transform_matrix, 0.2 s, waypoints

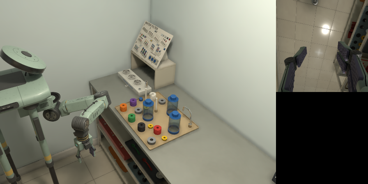R 280 -454 142, 0 0 -100, 98 20 0, 70. Base. Camera 45 -1420 1243, 42 71 -57, 86 -51 0
matrix: -0.196 0.981 -0.001 0.280 0.981 0.196 0.003 -0.454 0.003 -0.001 -1.000 0.142; gripper: 0.070
base: 0.000 0.000 0.000

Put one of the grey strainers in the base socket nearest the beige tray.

matrix: -0.030 1.000 -0.001 0.283 1.000 0.030 0.003 -0.457 0.003 0.000 -1.000 0.138
